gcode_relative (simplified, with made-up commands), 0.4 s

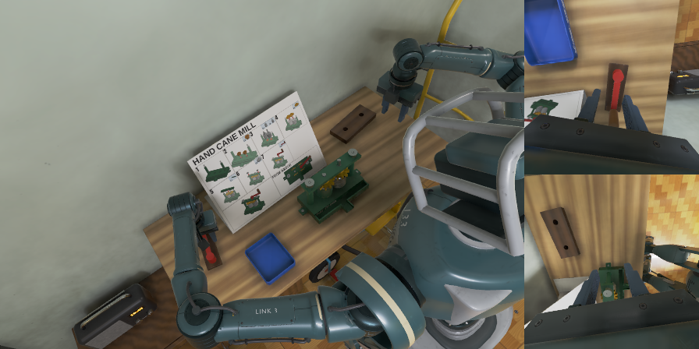R 414 -255 252, 0 0 -100, -99 -16 0, 45. L 499 403 113, -1 -1 -100, 35 94 -1, 40. Base. Camera -23 404 1053, 53 -23 -82, -57 -81 -14

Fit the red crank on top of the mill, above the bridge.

T1 G91 G1 X-10.8 Y-63.1 Z3.0
T2 G91 G1 X8.4 Y6.5 Z-27.2 A0.4 B0.3 C5.6 S40.0
